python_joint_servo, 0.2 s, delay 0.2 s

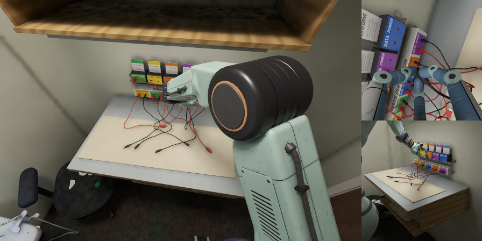R joints -34 36 90 -71 41 -75, 623 245 1042, 68 -25 -69, -65 21 -73, 11, tips 0 -19 147, 10 -2 142, -11 0 144. Torso joints 306. Base. Head 8 50. Camera 46 221 1554, 64 9 -77, 14 -99 0
arm.servo_j([-0.592, 0.632, 1.575, -1.245, 0.723, -1.304])
arm.gripper.move(0.011)
arm.move_thumb(0.000, -0.019, 0.147)
arm.move_index(0.010, -0.002, 0.142)
arm.move_middle(-0.011, 0.000, 0.144)
torso.move(0.306)
base.move(0.000, 0.000, 0.000)
head.move(0.141, 0.871)

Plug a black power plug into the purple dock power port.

arm.servo_j([-0.481, 0.733, 1.401, -1.191, 0.459, -1.640])
arm.gripper.move(0.009)
arm.move_index(-0.009, -0.003, 0.132)
arm.move_middle(0.009, -0.003, 0.133)
